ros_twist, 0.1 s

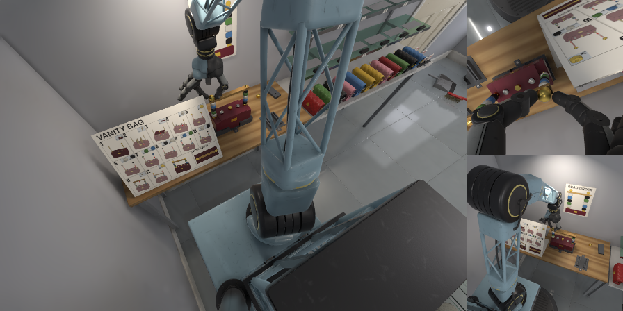R 599 -59 231, 0 0 -100, 45 89 0, 23, tips 0 -24 176, 30 124 157, 0 22 178, -30 124 157. Camera -1 170 798, 44 -25 -86, -49 -87 0

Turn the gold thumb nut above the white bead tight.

twist: {linear: {x: 0.000, y: 0.000, z: 0.000}, angular: {x: 0.00, y: 0.00, z: -0.84}}
gripper: {position: 0.017}
thumb: {thumb_x: 0.000, thumb_y: -0.017, thumb_z: 0.000}
index: {index_x: 0.000, index_y: 0.000, index_z: 0.000}
middle: {middle_x: 0.000, middle_y: -0.010, middle_z: 0.000}
ring: {ring_x: 0.000, ring_y: 0.000, ring_z: 0.000}
